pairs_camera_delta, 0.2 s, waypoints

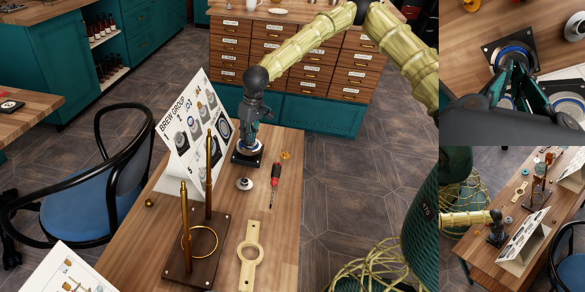R 105 -35 1055, -5 78 63, -78 37 -51, 9. Camera 718, 3 -78 -63

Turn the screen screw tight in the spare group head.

position x=+5 y=+0 z=+1 rotation rx=-1.0 ry=+20.1 rz=+15.6 grip=-9
